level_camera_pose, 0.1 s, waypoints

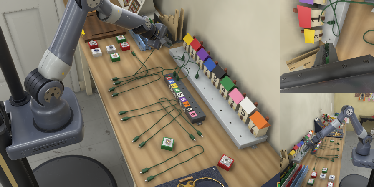R 134 878 1249, 60 71 38, -40 67 -62, 11. Base. Camera 1848, 0 70 72, 100 0 0
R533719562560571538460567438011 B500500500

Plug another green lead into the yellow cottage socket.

R534717563559571539449570450000
